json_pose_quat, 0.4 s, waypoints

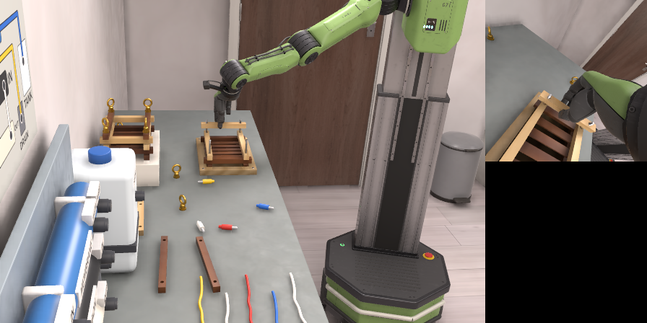R 376 -655 88, 2 -4 -100, -94 -34 -1, 12, tips 15 34 125, 21 61 127, 3 60 126, -10 40 66. Base. Camera 2072 -318 784, -89 -13 -43, -17 98 5
{"arm": {"position": [0.376, -0.655, 0.088], "rotation": [0.010, 0.818, -0.574, 0.019], "gripper": 0.012, "thumb": [0.015, 0.034, 0.125], "index": [0.021, 0.061, 0.127], "middle": [0.003, 0.060, 0.126], "ring": [-0.010, 0.040, 0.066]}, "base": [0.000, 0.000, 0.000]}

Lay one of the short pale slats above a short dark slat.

{"arm": {"position": [0.376, -0.655, 0.073], "rotation": [0.006, 0.818, -0.575, 0.026], "gripper": 0.000, "thumb": [0.015, 0.042, 0.123], "index": [0.020, 0.057, 0.125], "middle": [0.004, 0.055, 0.124], "ring": [-0.010, 0.040, 0.065]}}
